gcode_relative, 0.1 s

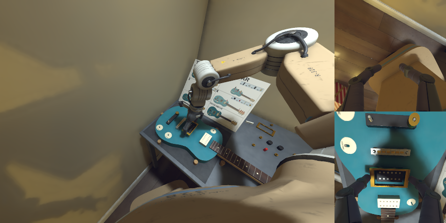R 368 -262 840, 1 -1 -100, 49 -87 1, 87, tips 0 -54 146, 0 50 146. L 50 331 430, 0 0 -100, 84 -54 0, 40, tips 0 28 146, 0 -28 147. Base. Head -20 49. Camera 95 -27 1343, 62 -23 -75, -34 -94 0

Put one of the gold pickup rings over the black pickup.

T1 G91 G1 X0.0 Y0.1 Z-1.3 A-0.1 B-0.2 C0.1 S72.6
T2 G91 G1 X0.0 Y0.0 Z0.0 A0.0 B0.0 C0.0 S40.0
